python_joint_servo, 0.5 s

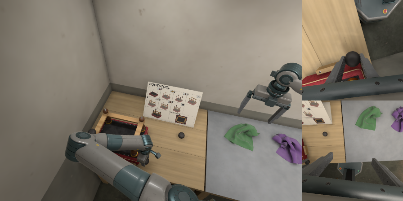R joints 113 9 -90 80 -69 97 -108, 602 32 516, 0 0 -100, 0 -100 0, 128. L joints 65 88 -107 127 -119 59 -41, 324 483 79, 0 0 -100, -100 -2 0, 47. Torso joints 841. Base. Camera -44 301 1176, 59 25 -76, 42 -91 3
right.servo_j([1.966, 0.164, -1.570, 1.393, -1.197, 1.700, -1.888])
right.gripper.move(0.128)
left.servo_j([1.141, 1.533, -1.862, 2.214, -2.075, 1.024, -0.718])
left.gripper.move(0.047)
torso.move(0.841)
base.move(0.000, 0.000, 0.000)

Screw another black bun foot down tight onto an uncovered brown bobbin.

right.servo_j([1.965, 0.163, -1.571, 1.391, -1.198, 1.700, -1.889])
left.servo_j([1.310, 1.687, -1.589, 2.356, -1.751, 1.353, -0.855])
left.gripper.move(0.037)
